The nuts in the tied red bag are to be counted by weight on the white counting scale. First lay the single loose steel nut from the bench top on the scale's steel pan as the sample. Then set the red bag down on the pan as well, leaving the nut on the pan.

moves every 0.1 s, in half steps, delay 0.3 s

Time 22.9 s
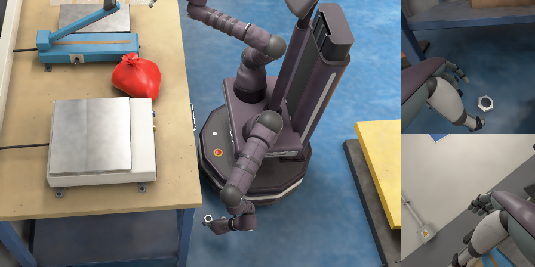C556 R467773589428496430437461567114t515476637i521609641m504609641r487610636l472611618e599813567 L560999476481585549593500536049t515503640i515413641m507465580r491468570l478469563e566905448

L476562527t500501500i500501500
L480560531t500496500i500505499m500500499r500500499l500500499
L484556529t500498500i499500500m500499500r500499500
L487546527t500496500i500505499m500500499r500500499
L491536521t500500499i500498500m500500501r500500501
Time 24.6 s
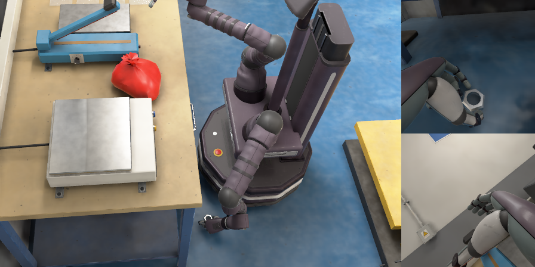C556 R467773589428496430437461567114t515476637i521609641m504609641r487610636l472611618e599813567 L555999485481585550593500536031t516493640i515429641m507465580r491468570l478469563e566921455

Lt499493499i501511497m500500497r500500497l500499497
Lt500484498i502518494m500500496r500500496
Lt500480498i502519493m500500496l500500497
Lt500478497i502520493m500500496r500500496l500499497
Lt500477496i502521493m500500496r500499496l500499497
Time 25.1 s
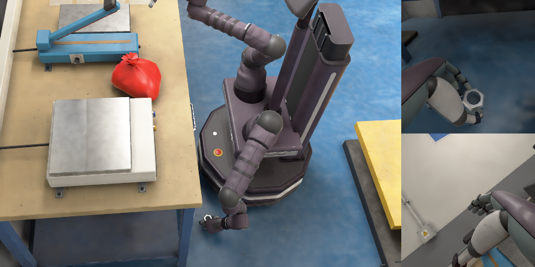C556 R467773589428496430437461567114t515476637i521609641m504609641r487610636l472611618e600813567 L554999485481585550593500536026t516492640i515437640m507465578r491468568l478468561e566921455

Lm500500496l500499497
Lt500478497m500500496r500499497l500499497
Lm500500496r500499497l500499497
hold
L500488500m500499497r500499497l500499497
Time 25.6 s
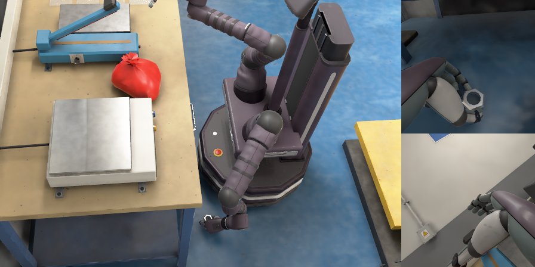C556 R467773589428496430437461567114t515476637i521609641m504609641r487610636l472611618e599813567 L554999485481585550593500536025t517491640i515437640m507465572r491467563l478467557e566921455

L500472500
L501454497t500481497i503518494m500499498r500499498
L503444494t500487499i502512497m500499498r500498498l499499499
L506440490t500489499i501511497m500498498
L507440487t500487499i501513496m500499499
